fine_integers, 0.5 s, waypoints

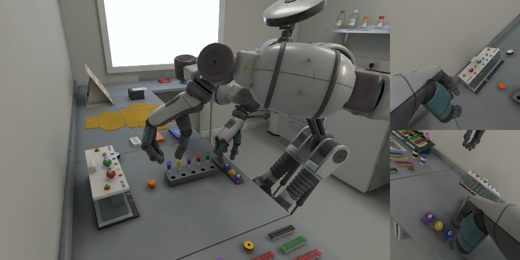R 442 225 58, 0 0 -100, 91 41 0, 21, tips 21 29 153, 23 87 155, 9 54 92. L 684 489 247, 0 0 -100, -100 0 0, 26, tips 22 -35 153, 34 -81 155, 9 -81 155. Base. Camera 703 1021 544, -15 -90 -40, -99 16 1
44191,22524,5803,16993,26413,-76,2126,2141,2882,15303,2256,8678,15494,885,5419,9250,68417,48906,24669,-22167,22237,51,2605,2169,-3467,15287,3357,-8120,15471,912,-8103,15477,0,0,0

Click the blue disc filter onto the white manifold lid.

44217,22774,3416,16995,26415,-79,1978,2141,2982,15303,2256,8578,15494,803,5421,9230,68449,48897,24666,-22169,22237,51,2630,2177,-3465,15289,3360,-8116,15473,913,-8098,15480,-110,16,3
